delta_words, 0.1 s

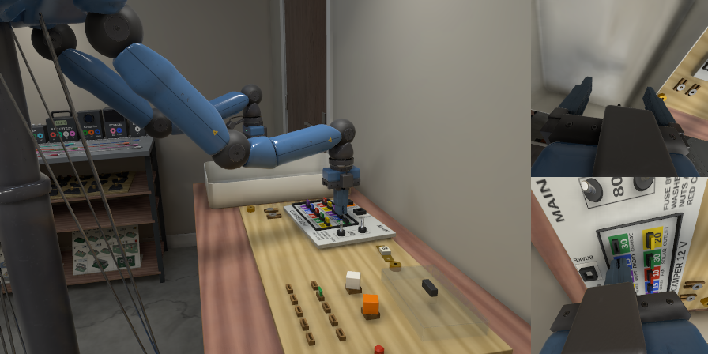R 199 442 1149, 1 100 0, -97 1 -25, 4. L -53 362 1453, 0 100 0, 36 0 -93, 94. Base. Camera 497, -1 28 96, 100 4 0

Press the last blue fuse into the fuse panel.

R down 16 near 1 tipaway 0 close 4 L right 2 down 1 away 1 tipaway 0 B500500500
